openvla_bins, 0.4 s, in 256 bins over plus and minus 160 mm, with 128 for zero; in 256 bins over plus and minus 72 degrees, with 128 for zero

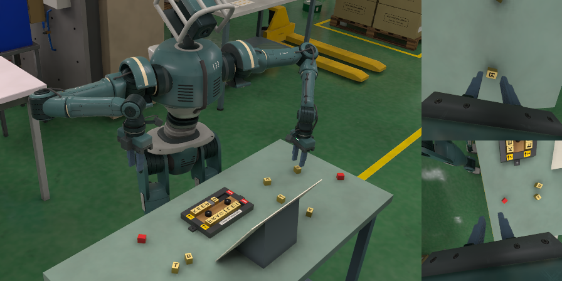R -238 77 1583, -5 85 52, 77 37 -53, 28. L 356 82 2026, -6 86 51, -46 -48 75, 39. Base. Camera 1163, 6 -85 -52

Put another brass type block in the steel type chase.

128 128 128 128 128 128 65 131 127 130 128 128 128 90 128 128 128
